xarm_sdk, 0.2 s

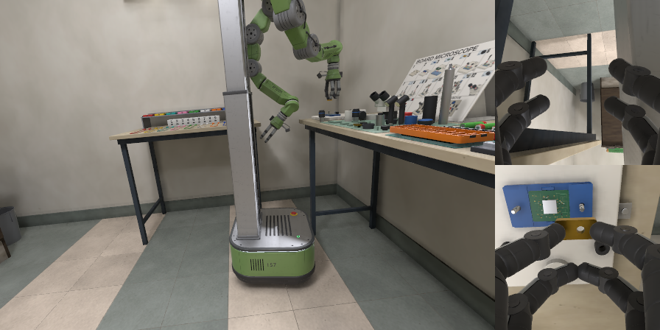R 396 229 942, -1 2 -100, -16 99 2, 19, tips 18 -17 146, 18 18 147, -18 6 143, -18 -6 143. L -10 201 734, -67 8 -74, -11 -99 -1, 49, tips 18 33 147, 18 -33 146, -18 -33 146, -18 33 146. Base. Camera 42 -1209 943, -12 96 -26, 99 10 -8
right.set_servo_cartesian([395.9, 228.5, 941.7, 178.8, -0.2, -170.5])
right.set_gripper_position(129)
right.move_thumb(18.2, -17.0, 146.3)
right.move_index(18.4, 18.1, 147.0)
right.move_middle(-18.4, 6.2, 142.7)
right.move_ring(-18.4, -6.0, 142.8)
left.set_servo_cartesian([-9.5, 200.8, 734.4, -179.5, 42.1, -5.7])
left.set_gripper_position(333)
left.move_thumb(18.4, 32.6, 146.7)
left.move_index(18.4, -32.7, 146.5)
left.move_middle(-18.4, -32.7, 146.5)
left.move_ring(-18.4, 32.7, 146.5)
base.move(0.0, 0.0, 0.0)

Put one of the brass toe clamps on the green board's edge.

right.set_servo_cartesian([395.3, 232.6, 941.3, 179.1, -0.2, -170.5])
right.set_gripper_position(26)
right.move_thumb(18.2, -5.4, 141.5)
right.move_index(18.4, 0.5, 139.8)
right.move_middle(-18.4, 0.0, 139.6)
right.move_ring(-18.4, 0.3, 139.6)
left.set_servo_cartesian([-9.9, 202.7, 733.3, -179.8, 42.1, -5.9])
left.set_gripper_position(336)
left.move_thumb(18.4, 32.6, 146.8)
left.move_index(18.4, -33.5, 146.7)
left.move_middle(-18.4, -33.5, 146.7)
left.move_ring(-18.4, 32.2, 146.7)
base.move(0.1, -0.7, 0.0)
